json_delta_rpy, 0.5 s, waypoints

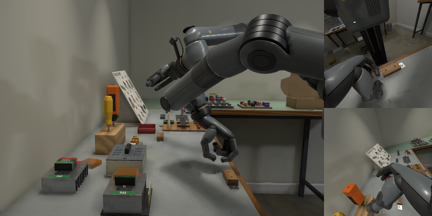R 665 -299 1090, 82 4 -58, 5 -100 0, 80, tips 16 -1 124, 28 95 125, 6 95 125, -17 95 121. L 431 -43 883, 9 33 -94, 99 9 12, 3, tips 17 -32 107, 25 -60 109, 6 -44 75, -13 -40 66. Base. Camera 502 770 1160, 11 -98 -15, -99 -11 1

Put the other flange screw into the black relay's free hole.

{"right": {"position": {"x": 0.0, "y": 0.2, "z": 0.1}, "thumb": {"thumb_x": 0.1, "thumb_y": -0.3, "thumb_z": 0.0}, "index": {"index_x": 0.2, "index_y": -0.7, "index_z": -0.1}, "middle": {"middle_x": 0.0, "middle_y": 0.3, "middle_z": 0.0}, "ring": {"ring_x": -0.2, "ring_y": 0.1, "ring_z": 0.0}}, "left": {"position": {"x": -1.8, "y": -3.3, "z": -34.2}, "rotation": {"roll": 0.0, "pitch": 0.0, "yaw": 0.5}, "thumb": {"thumb_x": 0.0, "thumb_y": 0.1, "thumb_z": 0.0}, "index": {"index_x": 0.2, "index_y": 0.3, "index_z": 0.3}, "middle": {"middle_x": 0.0, "middle_y": -0.2, "middle_z": 0.4}, "ring": {"ring_x": -0.2, "ring_y": 0.0, "ring_z": 0.1}}, "base": {"forward": -0.2, "left": 0.0, "turn_left": 0.0}}
